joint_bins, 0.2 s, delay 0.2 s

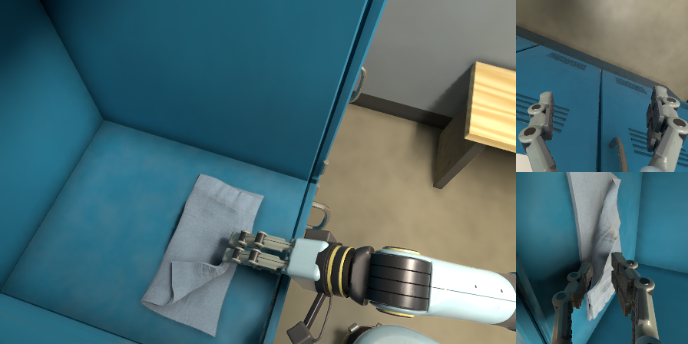R joints 1 -9 115 -27 -57 108, 542 -277 1045, 82 -31 -48, 45 -17 88, 25. L joints 23 0 77 0 -100 0, 501 241 879, 0 0 -100, 0 100 0, 104. Torso joints 583. Camera 540 -108 1636, -5 -46 -89, -100 4 3

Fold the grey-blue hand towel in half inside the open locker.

128 128 128 128 128 128 62 128 128 129 128 128 128 255 128
